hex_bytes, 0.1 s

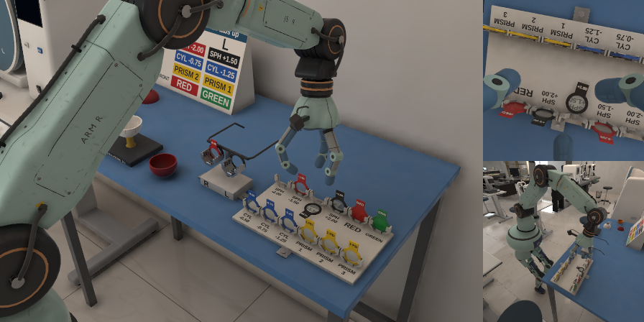R 128 557 769, -2 96 -29, -51 24 82, 63, tips 0 -48 147, 32 18 139, -29 17 136. Base. Camera 688, -1 57 82, 100 2 0

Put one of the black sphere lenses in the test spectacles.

7EC81980578D776870B1E80082D7DA7E07F37FE8217E77FE800800800
